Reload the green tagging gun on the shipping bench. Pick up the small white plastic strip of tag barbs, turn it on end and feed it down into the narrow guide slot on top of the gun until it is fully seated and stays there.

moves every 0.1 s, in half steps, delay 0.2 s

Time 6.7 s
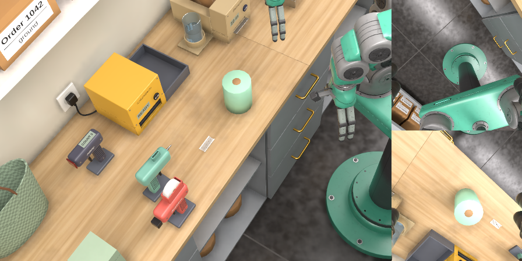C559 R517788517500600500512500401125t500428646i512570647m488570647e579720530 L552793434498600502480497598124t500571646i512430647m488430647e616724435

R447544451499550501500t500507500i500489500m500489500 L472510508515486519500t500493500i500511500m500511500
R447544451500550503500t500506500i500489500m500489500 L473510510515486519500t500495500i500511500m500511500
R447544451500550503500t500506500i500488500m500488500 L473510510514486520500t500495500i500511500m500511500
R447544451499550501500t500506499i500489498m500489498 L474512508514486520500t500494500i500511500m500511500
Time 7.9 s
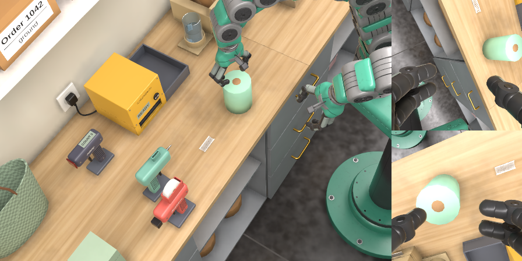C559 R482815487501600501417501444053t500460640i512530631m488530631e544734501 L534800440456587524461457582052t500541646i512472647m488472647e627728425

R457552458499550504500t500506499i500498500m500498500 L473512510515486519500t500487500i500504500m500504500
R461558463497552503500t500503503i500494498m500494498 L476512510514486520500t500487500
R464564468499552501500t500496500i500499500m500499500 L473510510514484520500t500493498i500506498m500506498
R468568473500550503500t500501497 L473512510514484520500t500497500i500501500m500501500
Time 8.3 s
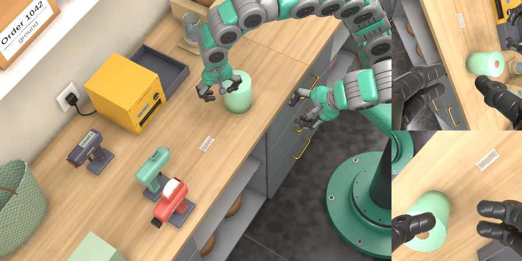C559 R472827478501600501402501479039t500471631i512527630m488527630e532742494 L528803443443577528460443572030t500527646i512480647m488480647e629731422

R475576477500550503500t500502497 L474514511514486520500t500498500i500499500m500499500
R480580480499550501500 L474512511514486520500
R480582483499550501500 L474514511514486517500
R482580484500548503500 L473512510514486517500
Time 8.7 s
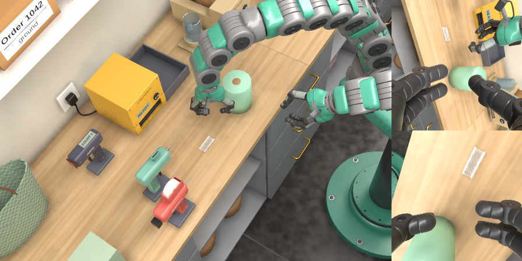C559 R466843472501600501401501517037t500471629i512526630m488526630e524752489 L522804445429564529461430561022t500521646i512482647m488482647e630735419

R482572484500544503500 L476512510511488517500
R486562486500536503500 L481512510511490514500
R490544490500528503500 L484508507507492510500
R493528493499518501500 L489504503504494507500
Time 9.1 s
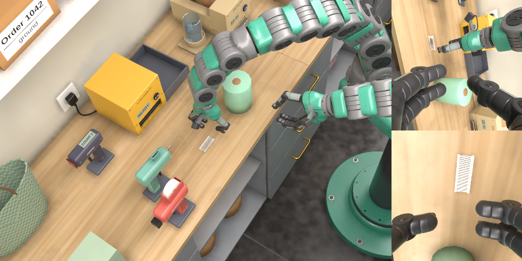C559 R462859469501600500413501549037t500472629i512526630m488526630e517762485 L517807447420553528465421550022t500520646i512481647m488481647e628741415

R496514499499508501500
R500504500
hold
hold
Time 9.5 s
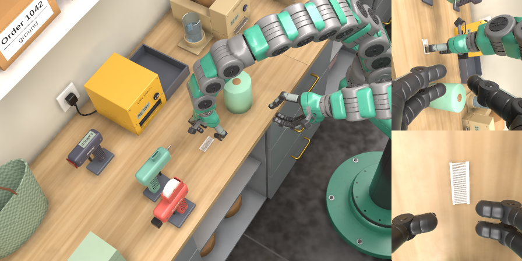C559 R460865467500600500419500558037t500472629i512526630m488526630e514766483 L515807448417548527467418546022t500520646i512481647m488481647e626744413

R496512499
R493526498
R492538497
R492542497500498500500
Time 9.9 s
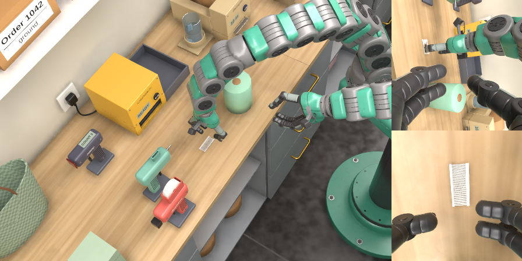C559 R460866467500600500419500558037t500472629i512526630m488526630e514767483 L515807448417548526467418546022t500520646i512481647m488481647e626744413

R494538497
R497530500
R500520500
R500512500
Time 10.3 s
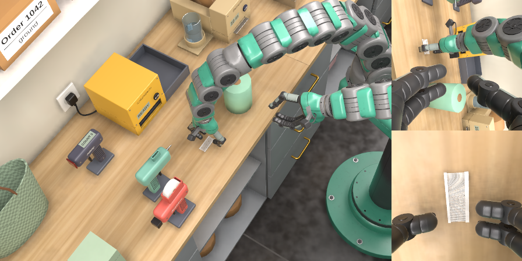C559 R459875467501600500418500558037t500472629i512526630m488526630e511772482 L515807448417548526467418546022t500520646i512481647m488481647e626744413

R500506500
hold
hold
hold
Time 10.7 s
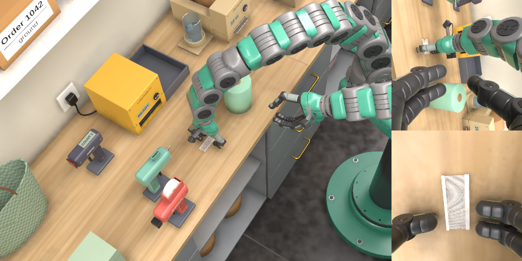C559 R458877467500600500418500558037t500472629i512526630m488526630e510774482 L515807448417548526467418546022t500520646i512481647m488481647e626744413

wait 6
Rt500505500i500495500m500495500
hold
Rt500505500i500495500m500495500
Ri500495500m500495500
Rt500502500i500495500m500495500
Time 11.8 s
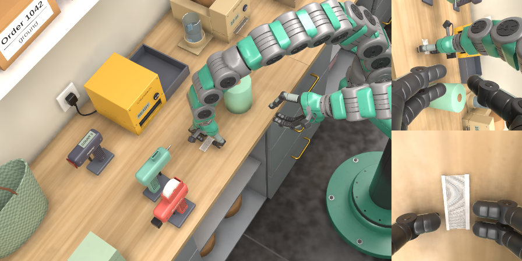C559 R458877467500600500418500558030t500476629i512523630m488523630e510774482 L515807448417548526467418546022t500520646i512481647m488481647e626744413

Rt500502500i500495500m500495500
Rt500503500i500495500m500495500
Rt500504500i500495500m500495500
Rt500504500i500495500m500495500
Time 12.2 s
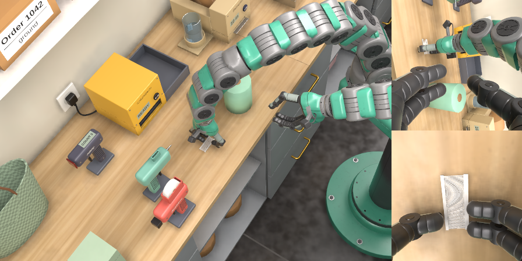C559 R458877467500600500418500558021t500479629i512517630m488517630e510774482 L515808448417548526467418546022t500520646i512481647m488481647e626744413

Rt500501499i500499499m500499499
R500502500t500503497i500498498m500498498
Rt500505496i500497497m500497497
hold
Rt500506497i500495498m500495498
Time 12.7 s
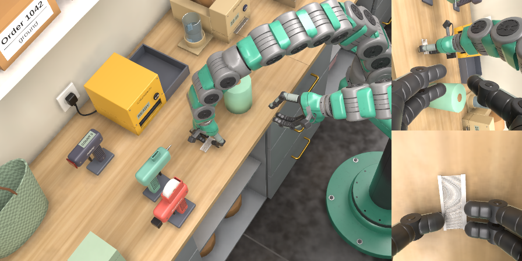C559 R458877467500600500418500558019t500479630i512515631m488515631e510774482 L515808448417548526467418546022t500520646i512481647m488481647e626744413

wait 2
R500492500 L493504504504496504500
R500484500 L484506507507494510500
R500474500 L479510512508492511500
R500464500500494500500 L473512512511488514500
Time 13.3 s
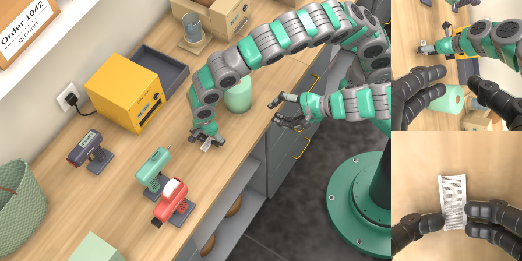C559 R458876467500600500418500558019t500480630i512515631m488515631e510774482 L513808448415546526468416544022t500520646i512481647m488481647e625745413

R500442500501480501500 L472512514514486517500
R500420500501462501500 L470510515512486519500e465550484
R504412499501450501500 L470510515511486517500e462550490
R507414499501446501500 L471512517511488517500e459556490
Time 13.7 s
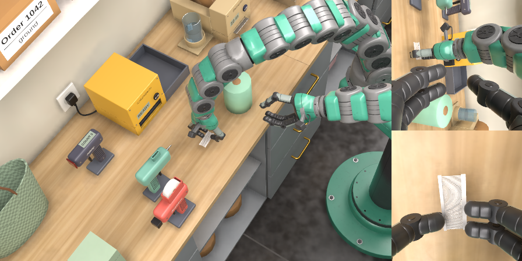C559 R459865467499600500413499549019t500480630i512515631m488515631e513769483 L507810451409535522474410534022t500520646i512481647m488481647e619753409

R509420497501444501500 L470514515514488517500
R513430499503442500500 L470514515514488517500
R516438499504442501500 L470512515512486519500
R516438499501444501500 L470512515512486519500
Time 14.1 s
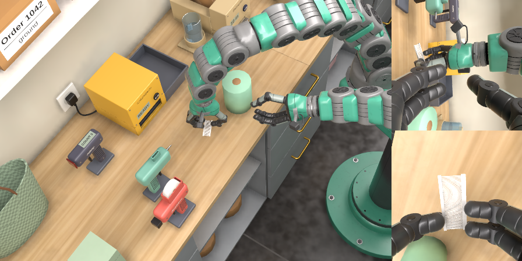C559 R460847466497600501400497509019t500480630i512515631m488515631e519758484 L501813454404522516482404523022t500520646i512481647m488481647e610765407

R516436499501444501500 L469514514513486516500e452548525
R514436497501442501500 L469512514511486517500e451532539
R514436497503442503500 L471510517512486519500e453536540
R514438497503444503500 L471512517514486517500e453534543
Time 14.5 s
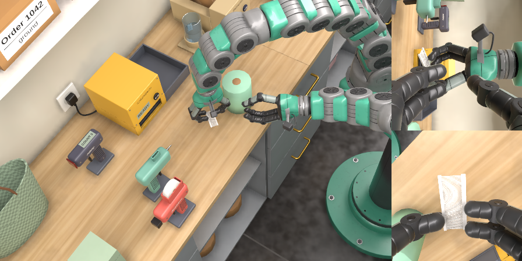C559 R464833466495600501406495466019t500480630i512515631m488515631e525751486 L494815457401509508492401512022t500520646i512481647m488481647e600778408

R514444497503452500500 L472510514511488514500e457526545
R511456500501460499500 L477508511507490513500e464520541
R508470500500470500500 L484508510507492510500e474518531
R506480500500480500500 L490506507504494507500
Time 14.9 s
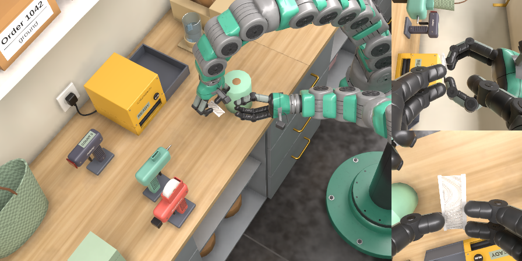C559 R467820465493600500426495432019t500480630i512515631m488515631e530744487 L488817460400497500503400503022t500520646i512481647m488481647e591784417

R503488500501490499500
R500496500501496499500
R499500499
hold
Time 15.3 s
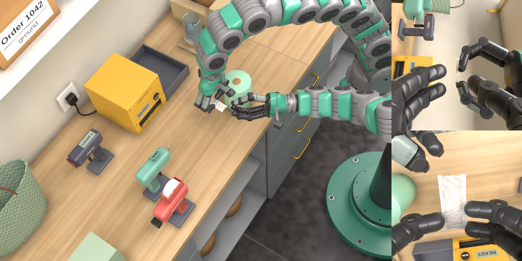C559 R468816465493600499436495423019t500480630i512515631m488515631e532742488 L486818461400493496507400501022t500520646i512481647m488481647e587788422

hold
R500500500
L490498501
L472496500
L460498499
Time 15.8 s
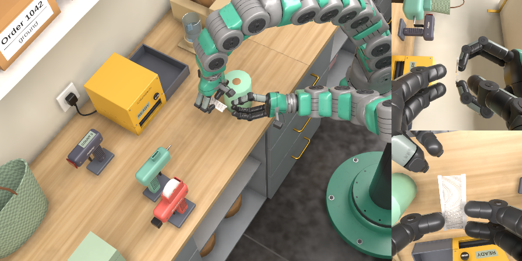C559 R468816465493600499436495423019t500480630i512515631m488515631e531742488 L486818461400493496507400501022t500520646i512481647m488481647e587787422

L458498499499500499500
L467496498
L486500500
hold
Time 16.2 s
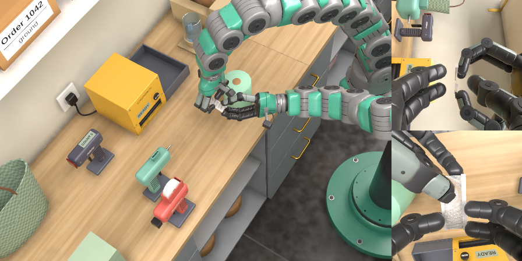C559 R468816465493600499436495423019t500480630i512515631m488515631e531742488 L477817461400493496507400502022t500520646i512481647m488481647e583788424

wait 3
L499500499t500494500i500505500m500505500
L497502500
Lt500494500i500505500m500505500
L499500499t500494500i500505500m500505500
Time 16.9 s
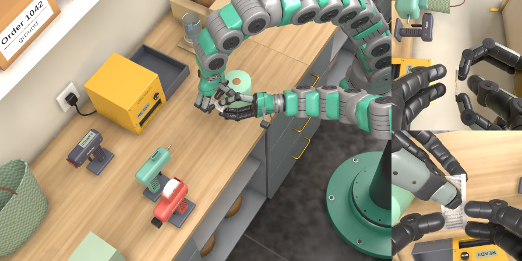C559 R468816465493600499436495423019t500480630i512515631m488515631e531742488 L476817461400493496507400502021t500519646i512481647m488481647e582788425

Lt500494500i500505500m500505500
Lt500494500i500505500m500505500
Lt500494500i500506500m500506500
Lt500500499i500506500m500506500
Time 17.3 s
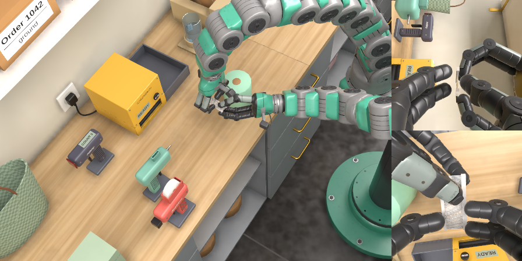C559 R468816465493600499436495423019t500480630i512515631m488515631e531742488 L476817461400493496507400502007t500511646i512488647m488488647e582788425

Lt500498499i500501500m500503500
Lt500491496i500505497m500505497
L500500500t500482492i500510495m500509495
Lt500477487i500516492m500514492
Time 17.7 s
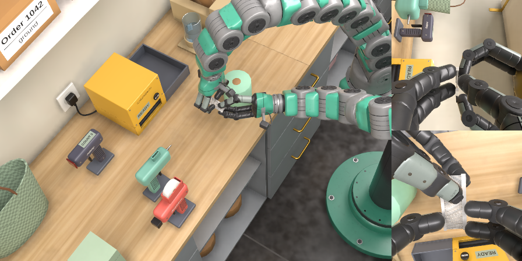C559 R468816465493600499436495423019t500480630i512515631m488515631e531742488 L476817461400493496507400502001t500510646i512492647m488492647e582788425

Lt500479488m500515492
Rt500506497
Rt500502502i500499502m500499502 Li500516492
Rt500488512i500517514m500517514
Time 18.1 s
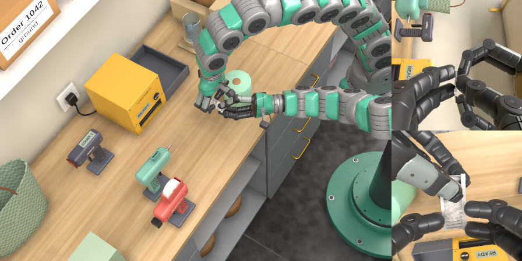C559 R468817465493600499436495423019t500479630i512515631m488515631e531742488 L476817461400493496507400502000t500507645i512492646m488493646e582788425

Rt500466518i500541518m500541518
Rt500454514i500550513m500550513
Rt500461505i500542503m500542503
Rt500476498
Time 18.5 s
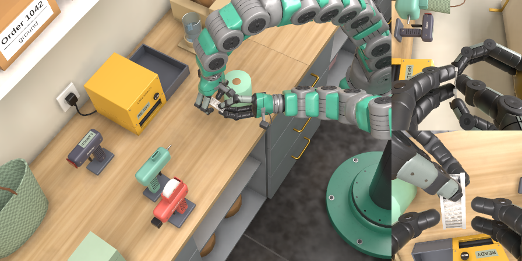C559 R468816465493600499436495423046t500468642i512531644m488531644e531742488 L476817461400493496507400502000t500506645i512492646m488492646e582788425

Rt500488497i500511498m500511498
hold
R500500500499500501500t500501499i500500499m500500499
R496496504494498503500t500511500i500493500m500493500
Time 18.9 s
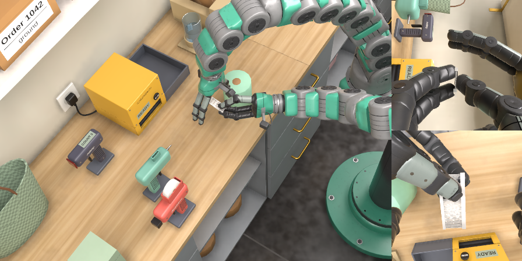C559 R468816465493600499436495423126t500427646i512572648m488572647e531742488 L476817461400493496507400502000t500506645i512492646m488492646e582788425

R491492508489494503500t500512500i500489500m500489500
R489488514482490504500t500511500i500489500m500489500
R484484518476488507500t500507499i500490499m500490499
R484484521473488510500t500505499i500490499m500490499
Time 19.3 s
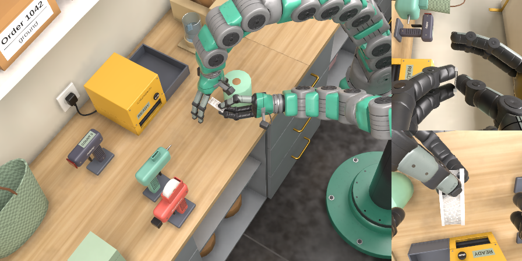C559 R467816466491600495438491422114t500435646i512567647m488567647e532741491 L476817461400493496507400502000t500506645i512492646m488492646e582788425

R487486521473486510500t500505500i500490500m500489500
R487488521472486508500t500505500i500489500m500488500
R493494521473486507500t500507500i500488500m500488500
R495498521473486507500t500508500i500489500m500488500
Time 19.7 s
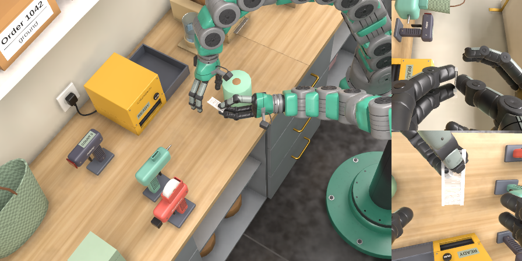C559 R463812470487596475447472420094t500443645i512554647m488554646e533738505 L476817461400493497507400502000t500506645i512492646m488492646e582788425

R497498520472488508500t500508500i500488500m500488500
R501500521473488507500t500508500i500488500m500488500
R503502520473486507500t500508500i500488500m500488500
R501502518473486510500t500508500i500488500m500488500
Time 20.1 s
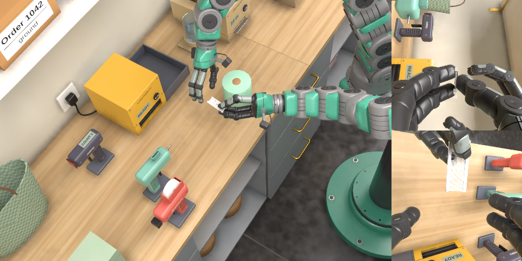C559 R462811474485588454457453423072t500451646i512541647m488539647e533739522 L476817461400493497507400502000t500506645i512492646m488492646e582788425

R503502520473486510500t500510500i500488500m500488500
R505504520473486507500t500512500i500489500m500493500
R504506518473486507500t500512500i500494500m500495500
R501506518473486507500t500512500i500496500m500496500
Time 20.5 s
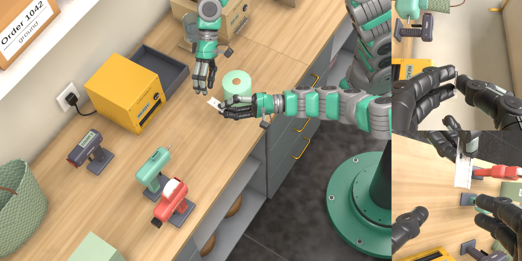C559 R463811478486575436469435431048t500461646i512526647m488525647e532745539 L476817461400493497507400502000t500506645i512492646m488492646e582788425

R503506517473486507500t500503500m500499500
R504508513473486507500t500503499i500495499m500495499
R503508509473486507500t500504500i500499500m500499500
R503508506473486507500t500505500
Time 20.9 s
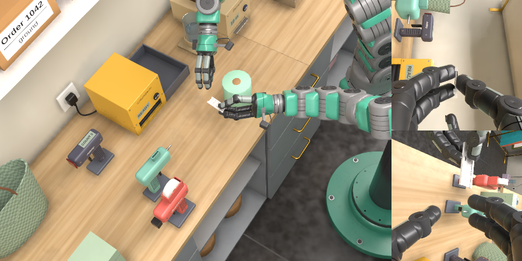C559 R464812481489560421479421443029t500474646i512520647m488520647e530755553 L476817461400493497507400502000t500506645i512492646m488492646e582788425

R501508501472488508500t500504500
R503506500472488508500i500499500m500499500e480552522
R504508496473486507500t500502500i500501500m500501500e473544512
R503508494473486507500e469544505
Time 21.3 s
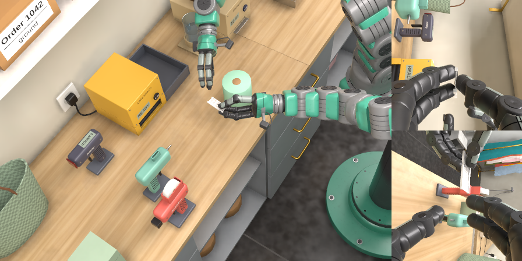C559 R464813482495542409489409459023t500478645i512518647m488519647e527769562 L476817461400493496507400502000t500506645i512492646m488492646e582788425

R500510492473486507500m500501500e466546502 L500500500
R504510490472486508500e465546498
R503510492472486508500e465546495
R503510492476486507500e463540491
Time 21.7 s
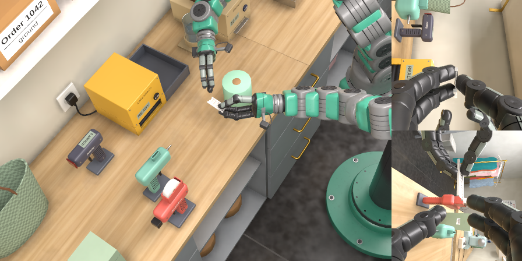C559 R465815480503522403498403478022t500480645i512519647m488519647e521778564 L476817461400493496507400502000t500506645i512492646m488492646e582788425

R502506493480490505500e468530490
R500506494484492504500e476526493
R501504496489494503500
hold
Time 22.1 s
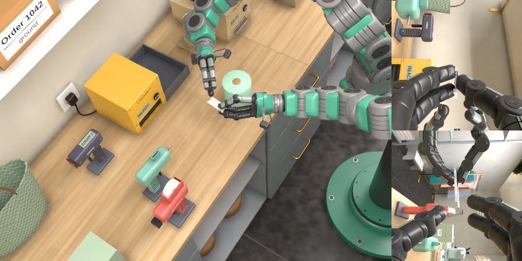C559 R466816479511505401505400496022t500480645i512519647m488519647e514787563 L476817461400493496507400502000t500506645i512492646m488492646e582788425

R501500499497498500500
Lt500481490i500517492m500516493
R500500500500500500500
R500500497
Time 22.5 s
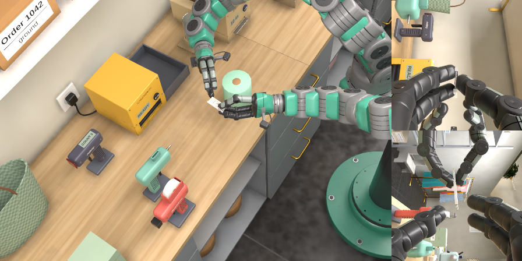C559 R467816478514499401506400501022t500480645i512519647m488519647e512790562 L476817461400493496507400502000t500506645i512492646m488492646e582788425

R503502483
R506502466
R506500458
R506500458
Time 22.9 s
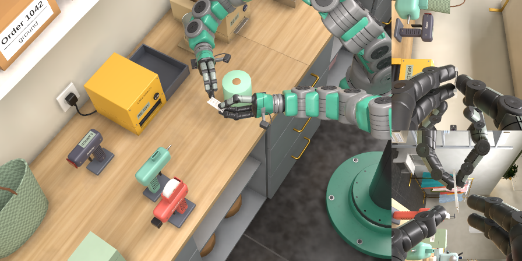C559 R467817475514499401506400502022t500480645i512519647m488519647e511790561 L476817461400493496507400502000t500507645i512492646m488492646e582788425

R505500470
hold
hold
hold
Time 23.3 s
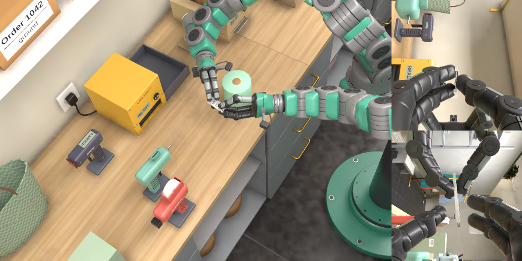C559 R468817468514499401506400501022t500480645i512519647m488519647e511789557 L476817461400493496507400502000t500507645i512492646m488492646e582788425

Rt500504500i500495500m500496500
Rt500505500m500495500
Rt500505500i500495500m500495500
Rt500505500i500494500m500495500
Rt500505500i500494500m500495500
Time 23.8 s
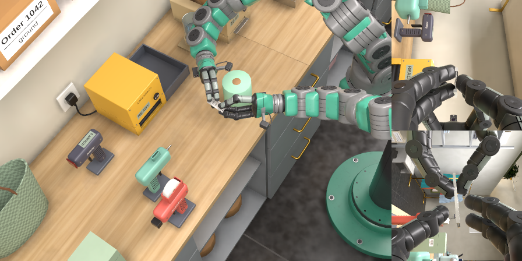C559 R468817468514499401506400501015t500484645i512515647m488516647e511789557 L476817461400493496507400502000t500507645i512492646m488492646e582788425

Rt500505500i500494500m500495500
Rt500505500i500494500m500495500
Rt500505500i500494500m500495500
Rt500505500i500499500m500495500
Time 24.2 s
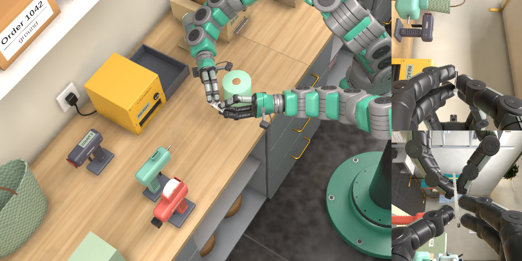C559 R468817468514499401506400501004t500489645i512509647m488511647e511789557 L476817461400493496507400502000t500507645i512492646m488492646e582788425

Rt500503499i500496498m500498499
Rt500510494i500490495m500492496
Rt500517490i500484492m500486493
Rt500520488i500482491m500484492
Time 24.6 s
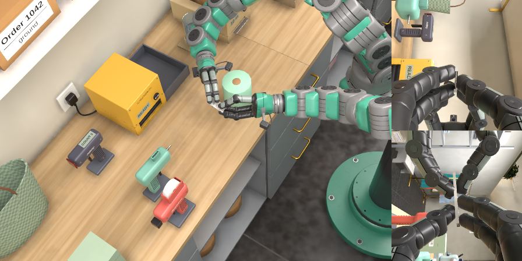C559 R468817468514499401506400501000t500492646i512508647m488509647e511789557 L476817461400493496507400502000t500507645i512492646m488492646e582788425

Lt500488494i500510495m500510495
Lt500498499i500502499m500502499
Lt500501500i500499500m500499500
Lt500501500i500499500m500499500
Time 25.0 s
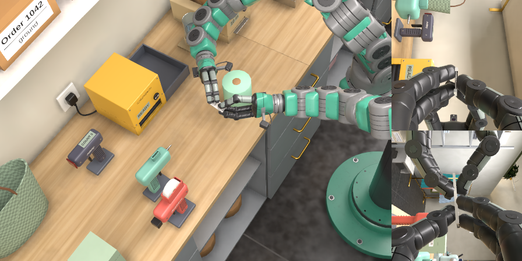C559 R468817468514499401506400502000t500493645i512507647m488508646e511789557 L476817461400493496507400502000t500507645i512492646m488492646e582788425

Lt500502500i500499500m500498500
Lt500502500i500498500m500498500
Lt500508500i500493500m500492500
Lt500513500i500486499m500488500
Lt500517500i500483500m500484500
